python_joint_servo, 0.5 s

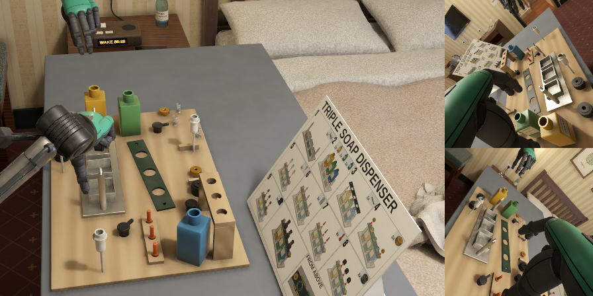R joints 88 74 -50 103 129 -77 -49, 479 -234 240, 14 26 -96, 16 95 28, 96, tips 15 -12 123, 23 106 124, 6 106 125, -10 40 67, -21 39 60. L joints 88 76 -51 99 129 -80 -52, 484 269 225, 12 -22 -97, -20 95 -24, 82, tips 15 3 124, 24 -92 125, 6 -96 125, -10 -40 67, -21 -39 60. Torso joints 169. Base. Camera 483 -1174 902, 20 80 -56, 98 -22 4
right.servo_j([1.541, 1.293, -0.868, 1.792, 2.254, -1.351, -0.854])
right.gripper.move(0.096)
right.move_thumb(0.015, -0.012, 0.123)
right.move_index(0.023, 0.106, 0.124)
right.move_middle(0.006, 0.106, 0.125)
right.move_ring(-0.010, 0.040, 0.067)
right.move_little(-0.021, 0.039, 0.060)
left.servo_j([1.540, 1.329, -0.898, 1.736, 2.248, -1.395, -0.904])
left.gripper.move(0.082)
left.move_thumb(0.015, 0.003, 0.124)
left.move_index(0.024, -0.092, 0.125)
left.move_middle(0.006, -0.096, 0.125)
left.move_ring(-0.010, -0.040, 0.067)
left.move_little(-0.021, -0.039, 0.060)
torso.move(0.169)
base.move(0.000, 0.000, 0.000)

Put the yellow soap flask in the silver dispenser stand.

right.servo_j([1.541, 1.293, -0.868, 1.794, 2.254, -1.351, -0.853])
left.servo_j([1.538, 1.205, -0.997, 1.785, 1.951, -1.387, -0.627])
left.gripper.move(0.041)
left.move_thumb(0.015, -0.019, 0.124)
left.move_index(0.024, -0.075, 0.125)
left.move_middle(0.006, -0.074, 0.125)
